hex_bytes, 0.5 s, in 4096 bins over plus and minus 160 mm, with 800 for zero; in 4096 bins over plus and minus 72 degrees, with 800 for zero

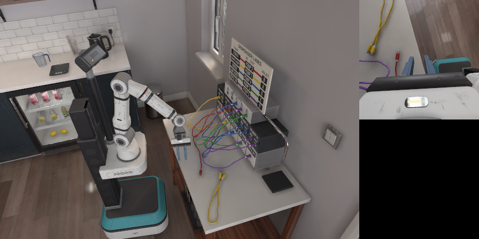R -48 1097 1009, 5 87 -49, -100 1 -8, 28. Base. Camera 1997, -4 63 78, 100 6 0

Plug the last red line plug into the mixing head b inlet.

6733B19367E780281EBF9800800800
